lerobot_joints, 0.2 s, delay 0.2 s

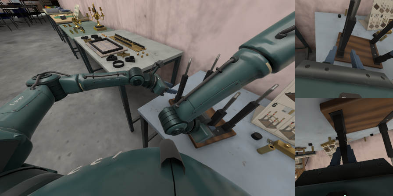R joints 120 0 -131 128 93 -99 -1, 338 -185 136, 37 -76 -54, 90 43 0, 19. L joints 75 35 -85 103 71 -29 8, 517 -44 148, 38 -78 -50, -90 -44 1, 42. Torso joints 275. Base. Head 10 46. Camera 109 14 484, 68 12 -72, 17 -98 0
{"right_j1.pos": 119.8, "right_j2.pos": 0.4, "right_j3.pos": -130.8, "right_j4.pos": 127.9, "right_j5.pos": 92.7, "right_j6.pos": -98.8, "right_j7.pos": -0.7, "right_grip.pos": 18, "left_j1.pos": 75.0, "left_j2.pos": 34.6, "left_j3.pos": -85.3, "left_j4.pos": 102.8, "left_j5.pos": 70.8, "left_j6.pos": -28.9, "left_j7.pos": 7.8, "left_grip.pos": 39, "t1.pos": 274.9, "forward.pos": 0.0, "left.pos": 0.0, "turn_left.pos": 0.0, "pan.pos": 10.1, "tilt.pos": 45.9}

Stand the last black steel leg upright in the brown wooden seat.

{"right_j1.pos": 118.9, "right_j2.pos": -0.2, "right_j3.pos": -131.5, "right_j4.pos": 127.8, "right_j5.pos": 91.8, "right_j6.pos": -98.6, "right_j7.pos": -0.1, "right_grip.pos": 39, "left_j1.pos": 75.0, "left_j2.pos": 34.6, "left_j3.pos": -85.4, "left_j4.pos": 102.7, "left_j5.pos": 70.9, "left_j6.pos": -28.9, "left_j7.pos": 7.7, "left_grip.pos": 39, "t1.pos": 274.8, "forward.pos": 0.0, "left.pos": 0.0, "turn_left.pos": 0.0, "pan.pos": 10.0, "tilt.pos": 46.0}
